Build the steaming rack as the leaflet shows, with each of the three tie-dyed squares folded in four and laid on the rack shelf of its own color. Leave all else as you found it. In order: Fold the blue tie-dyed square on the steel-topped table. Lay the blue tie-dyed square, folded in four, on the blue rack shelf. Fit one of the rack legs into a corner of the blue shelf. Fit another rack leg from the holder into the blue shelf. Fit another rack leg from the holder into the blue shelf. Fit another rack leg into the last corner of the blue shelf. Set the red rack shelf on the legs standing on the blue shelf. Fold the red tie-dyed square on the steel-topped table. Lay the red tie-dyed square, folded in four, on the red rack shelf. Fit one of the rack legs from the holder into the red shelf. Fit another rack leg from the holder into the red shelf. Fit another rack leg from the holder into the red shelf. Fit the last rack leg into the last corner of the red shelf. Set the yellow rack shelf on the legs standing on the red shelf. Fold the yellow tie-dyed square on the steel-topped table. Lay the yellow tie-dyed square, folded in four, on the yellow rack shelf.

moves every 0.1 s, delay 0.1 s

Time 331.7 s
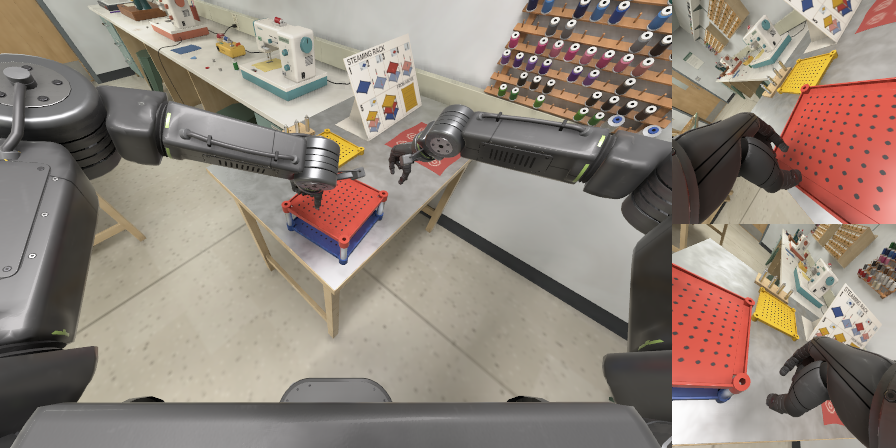C552 R540602371500600500464500593017t513519604i513560605m505536562r492534555l482533550e601545296 L487602350500600500536500407017t513481605i513440605m506464563r492466556l482467550e426531308 E500552

B510472508
B514461511
B517452514
B520446516
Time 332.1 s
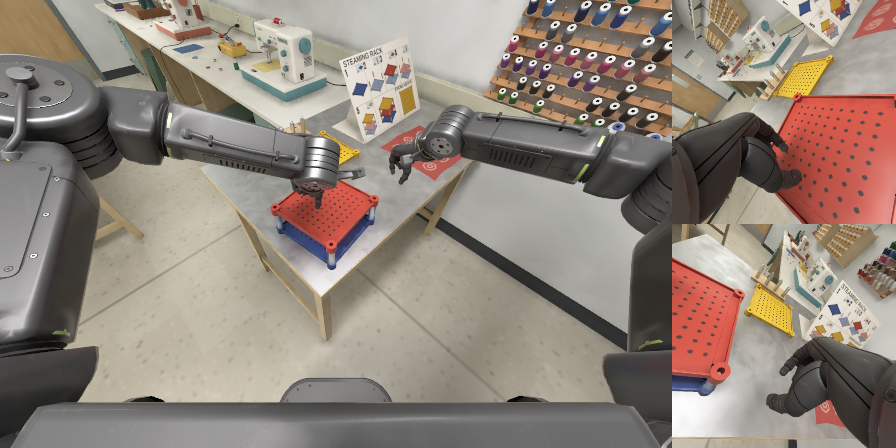C552 R540602371500600500464500593017t513519604i513560605m505536562r492534555l482533550e601545296 L487602350500600500536500407017t513481605i513440605m506464563r492466556l482467550e427531308 E500552

B522442517
B523440518
B522440518
B521442517
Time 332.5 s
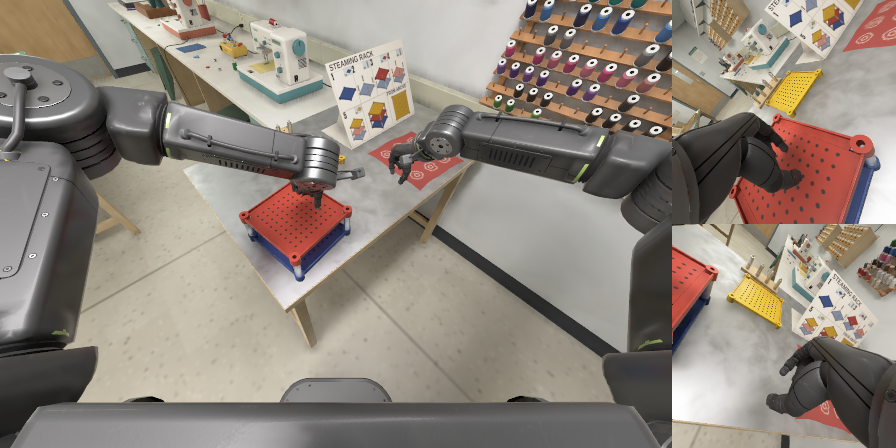C552 R540602371500600500464500593017t513519604i513560605m505536562r492534555l482533550e600545296 L487602350500600500536500407017t513481605i513440605m506464563r492466556l482467550e426531308 E500552

B520447515
B517454513
B513463511
B510474508
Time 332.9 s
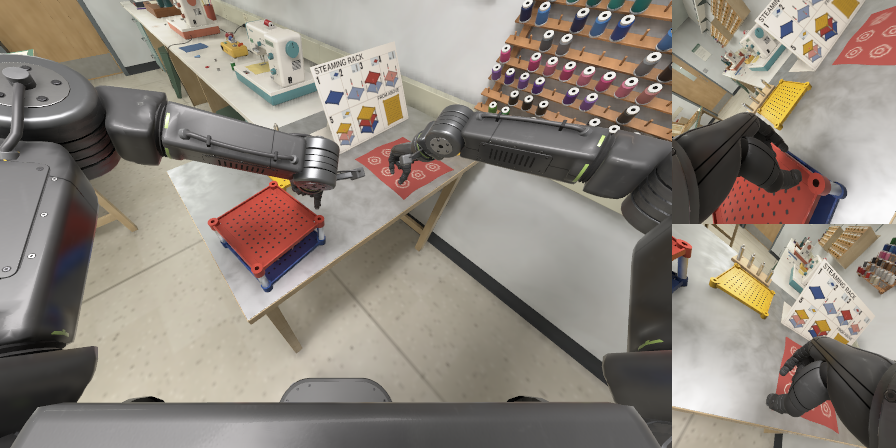C552 R539602371500600500464500593017t513519604i513560605m505536562r492534555l482533550e598545294 L486602350500600500536500407017t513481605i513440605m506464563r492466556l482467550e423531307 E500552

B506486505
B503494502
B504493502
B509486505
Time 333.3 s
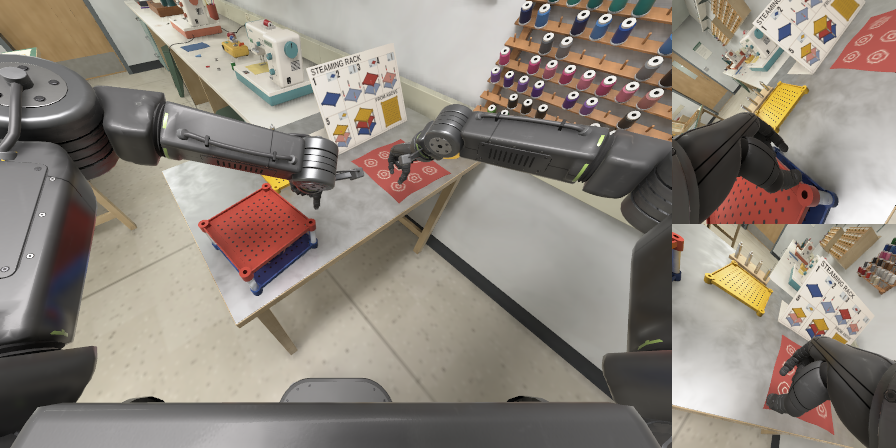C552 R539602371500600500464500593017t513519604i513560605m505536562r492534555l482533550e600545296 L486602350500600500536500407017t513481605i513440605m506464563r492466556l482467550e425531307 E500552

B514477509
B519469512
B524462514
B529457516
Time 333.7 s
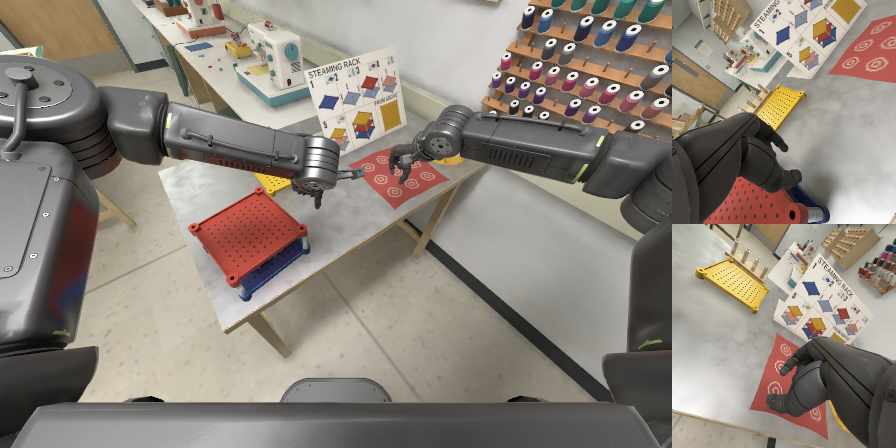C552 R540602371500600500464500593017t513519604i513560605m505536562r492534555l482533550e599545294 L487602350500600500536500407017t513481605i513440605m506464563r492466556l482467550e425531307 E500552

B532452519
B535447521
B537444521
B538443522
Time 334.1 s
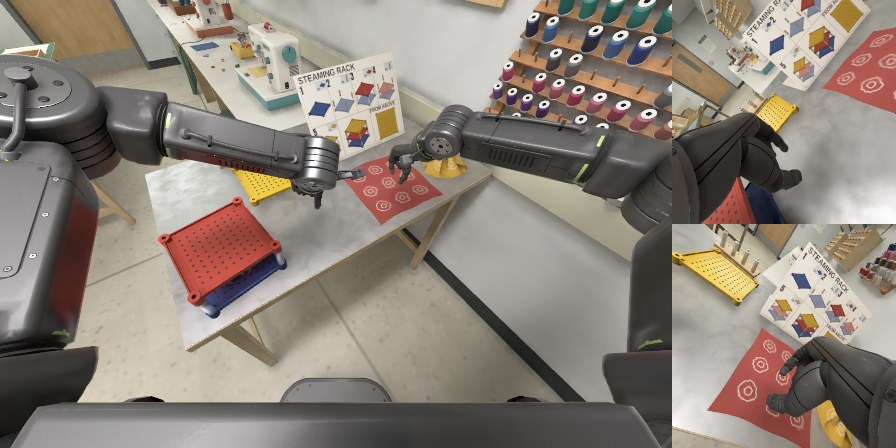C552 R540602371500600500464500593017t513519604i513560605m505536562r492534555l482533550e599545293 L487602350500600500536500407017t513481605i513440605m506464563r492466556l482467550e425531307 E500552

B538443522
L499499499 B537443522
B536445521
B534448520
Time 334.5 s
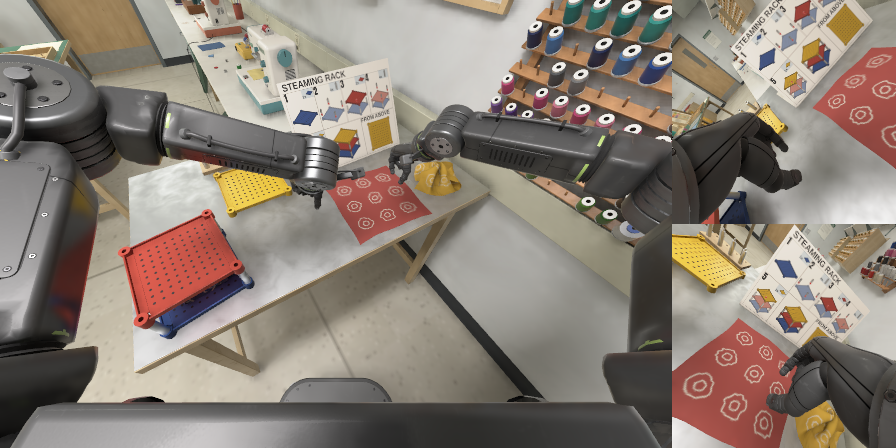C552 R540602371500600500464500593017t513519604i513560605m505536562r492534555l482533550e600545296 L487602350500600500536500407017t513481605i513440605m506464563r492466556l482467550e426531308 E500552

B531452518
B528457516
B524464514
B519471511
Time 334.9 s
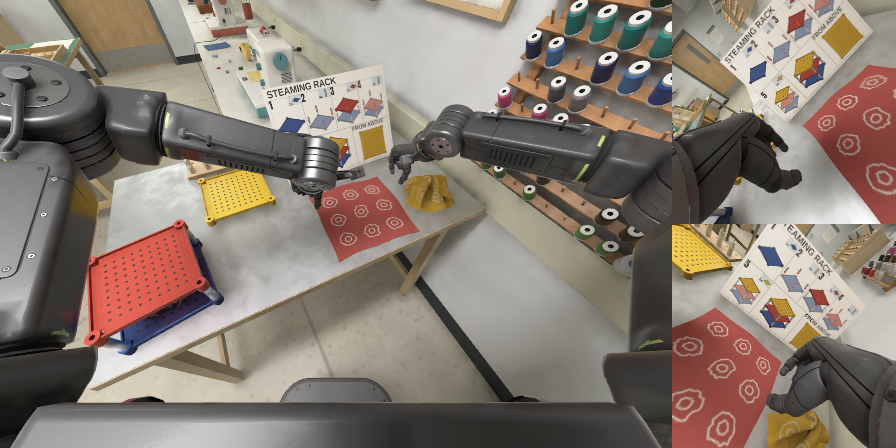C552 R540602371500600500464500593017t513519604i513560605m505536562r492534555l482533550e598545294 L486602350500600500536500407017t513481605i513440605m506464563r492466556l482467550e424531306 E500552

B513478508
B508486505
hold
hold
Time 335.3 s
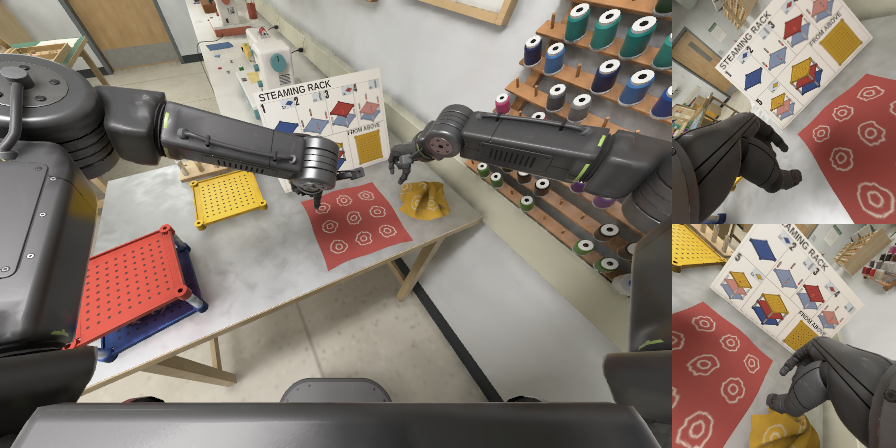C552 R539602371500600500464500593017t513519604i513560605m505536562r492534555l482533550e599545295 L486602349500600500536500407017t513481605i513440605m506464563r492466556l482467550e425531307 E500552

hold
hold
hold
hold
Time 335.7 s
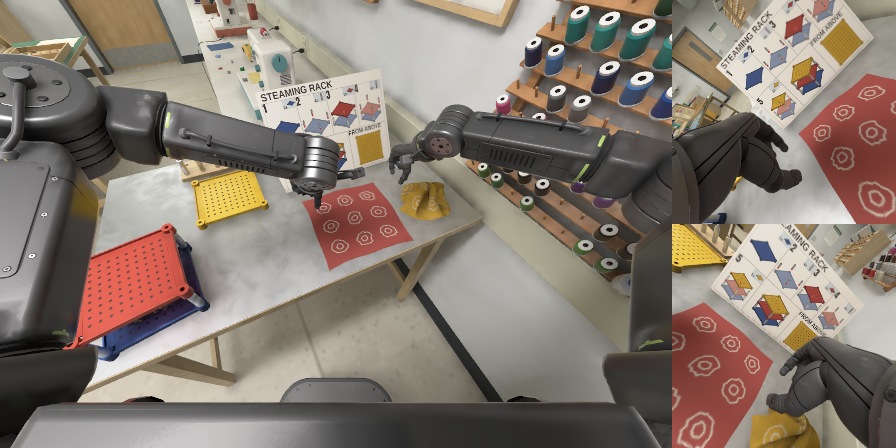C552 R540602371500600500464500593017t513519604i513560605m505536562r492534555l482533550e601545296 L487602350500600500536500407017t513481605i513440605m506464563r492466556l482467550e427531308 E500552

hold
hold
hold
hold
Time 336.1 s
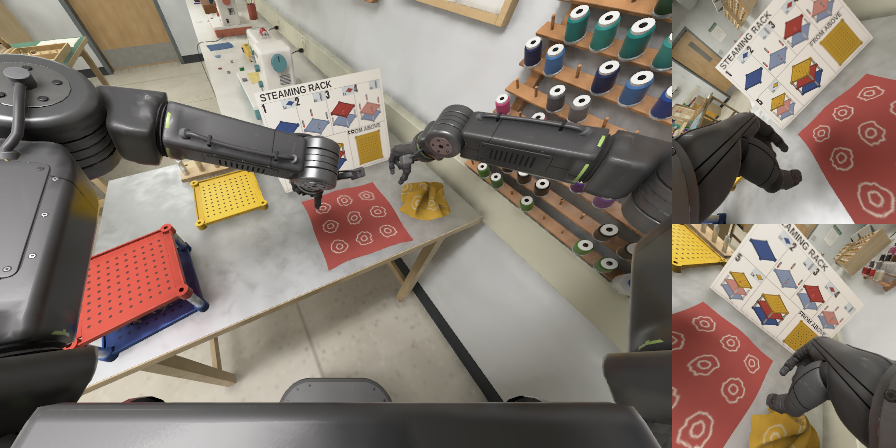C552 R540602371500600500464500593017t513519604i513560605m505536562r492534555l482533550e601545296 L487602350500600500536500407017t513481605i513440605m506464563r492466556l482467550e426531308 E500552

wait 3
R499503500 L500503500
R500507501 L500508501e505498501
R500515502 L500515502e510497502
R501521503 L500520503e514498503
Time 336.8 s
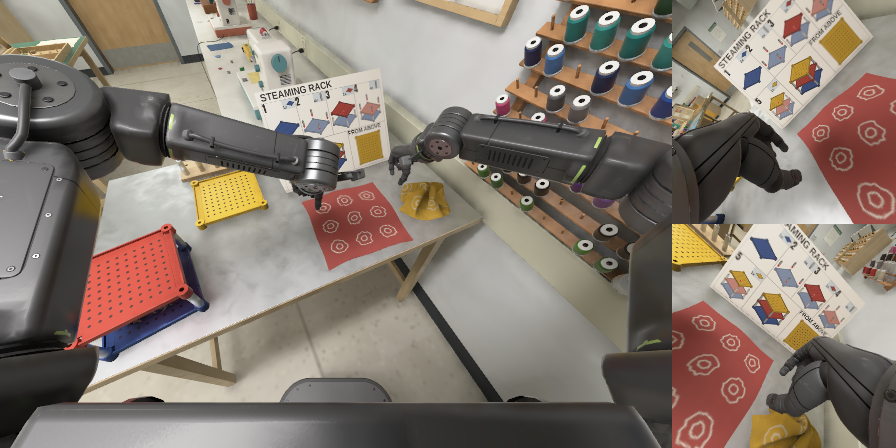C552 R540603371500600500464500593017t513519604i513560605m505536562r492534555l482533550e600545296 L487604350500600500536500407017t513481605i513440605m506464563r492466556l482467550e427531308 E500552

R501526504 L500525504e516501504
R501528504 L500528504e515507505
R500530504 L500530504e513514506
R500531503 L500531503e510518506
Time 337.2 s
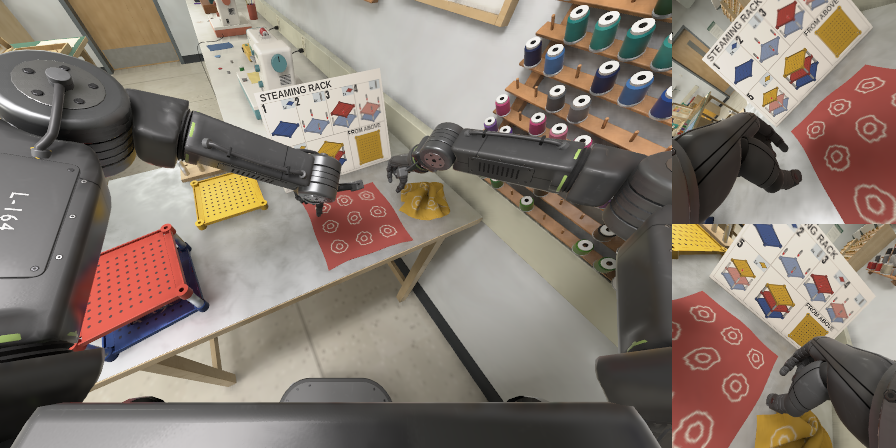C552 R540614373500600500463500593017t513519604i513560605m505536562r492534555l482533550e598550298 L487614352500600500536500407017t513481605i513440605m506464563r492466556l482467550e433532309 E500552

R501531503 L500531503
R500531502500500499500 L500531503
R500530502 L500531502e504528505
R500531501 L499531502
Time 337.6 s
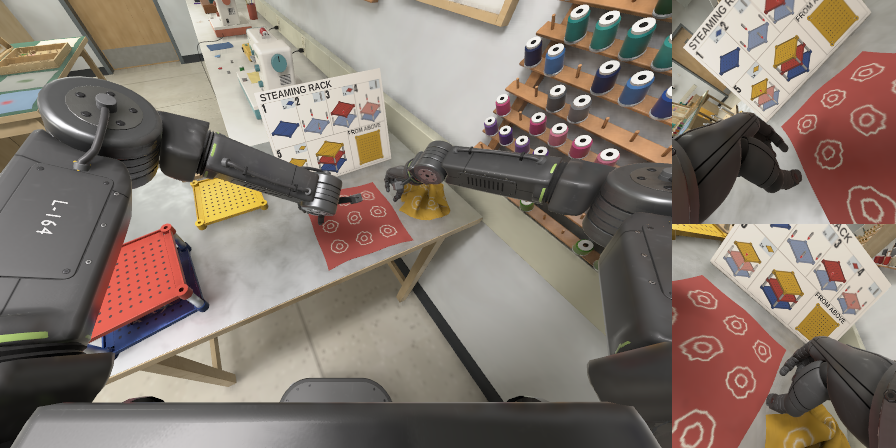C552 R541625375500600500464500593017t513519604i513560605m505536562r492534555l482533550e596556299 L487625354500600500536500407017t513481605i513440605m506464563r492466556l482467550e435539311 E500552

R500529501500500500500 L500529501
R500526501 L499526500
R500520500 L500520500
R499513499 L500514499e502516501
